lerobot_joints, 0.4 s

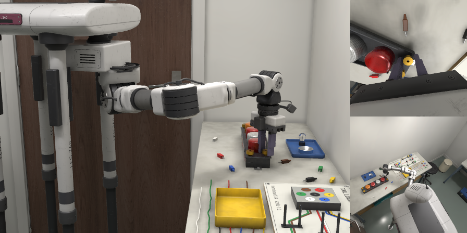R joints 44 98 -86 108 -82 92 13, 709 84 914, 0 -1 -100, 78 -62 1, 30. Torso joints 595. Base. Camera 906 -1405 1389, -31 92 -24, 95 32 0
{"j1.pos": 43.8, "j2.pos": 97.5, "j3.pos": -86.3, "j4.pos": 107.7, "j5.pos": -82.0, "j6.pos": 92.0, "j7.pos": 12.6, "grip.pos": 28, "t1.pos": 595.4, "forward.pos": 0.0, "left.pos": 0.0, "turn_left.pos": 0.0}

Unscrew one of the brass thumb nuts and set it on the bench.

{"j1.pos": 44.2, "j2.pos": 100.4, "j3.pos": -88.1, "j4.pos": 108.0, "j5.pos": -79.9, "j6.pos": 89.0, "j7.pos": 69.5, "grip.pos": 28, "t1.pos": 594.0, "forward.pos": 0.0, "left.pos": 0.0, "turn_left.pos": 0.0}
